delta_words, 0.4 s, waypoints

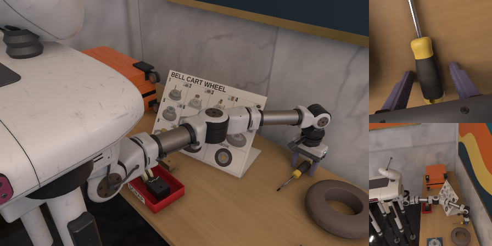R 431 730 813, 0 100 0, -66 0 75, 60. Base. Camera 745, 0 55 84, 100 0 0

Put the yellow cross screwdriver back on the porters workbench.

R left 3 up 47 near 2 B500500500
